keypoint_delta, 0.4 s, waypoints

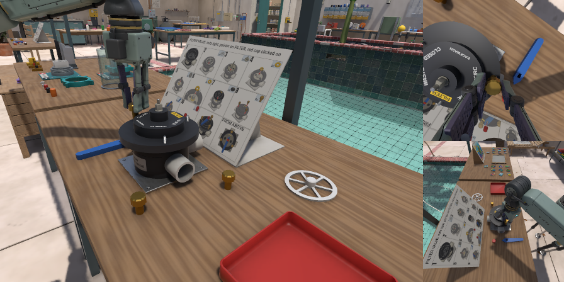R -173 184 558, 0 100 0, -92 0 38, 25. Camera 331, 1 45 89, 100 -3 0

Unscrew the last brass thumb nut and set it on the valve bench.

R501500499493500536507500463
